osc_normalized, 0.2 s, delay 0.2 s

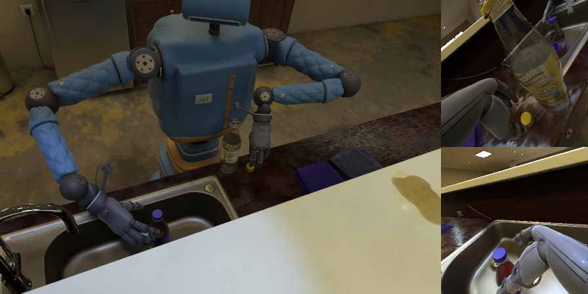R 510 -373 68, -7 71 -70, 99 11 1, 92, tips 17 -8 123, 29 101 124, 6 101 124, -17 101 121. L 390 52 64, 0 0 -100, -93 36 0, 46, tips 17 -16 123, 26 -78 125, 6 -78 124, -13 -40 67. Camera 1040 -462 923, -61 35 -71, 41 91 10

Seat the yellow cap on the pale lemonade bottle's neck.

[-0.025, 0.243, 0.132, 0.067, -0.032, 0.133, -0.91, 0.000, 0.000, 0.000, 0.000, 0.000, 0.000, 0.000, 0.000, 0.000, 0.000, 0.000, 0.000, 0.000, 0.000, 0.000, 0.000, 0.000, 0.000, 0.03, 0.000, 0.000, 0.000, 0.000, 0.000, 0.000, 0.000, 0.000, 0.000, 0.000, 0.000, 0.000]
